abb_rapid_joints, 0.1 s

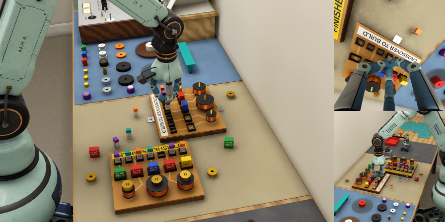R joints -15 14 112 -1 45 -72, 395 121 75, -3 3 -100, 4 100 3, 7, tips 0 -10 145, 11 5 146, -11 6 146. Torso joints 162. Base. Camera 224 -832 809, 14 77 -63, 98 -21 -5
MoveAbsJ [-15.2,13.7,112.1,-0.7,44.7,-72.4], vmax, fine, tool0;
g_MoveTo 7.1;
Set_thumb [0.0,-9.8,145.0];
Set_index [11.1,5.4,146.4];
Set_middle [-11.1,5.8,146.1];
Set_torso [161.8];
Set_base [0.0,0.0,0.0];

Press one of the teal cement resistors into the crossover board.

MoveAbsJ [-15.1,14.3,112.3,-0.7,43.9,-72.5], vmax, fine, tool0;
g_MoveTo 3.6;
Set_thumb [0.0,3.8,137.2];
Set_index [-12.9,-4.9,131.3];
Set_middle [11.8,-3.6,132.1];
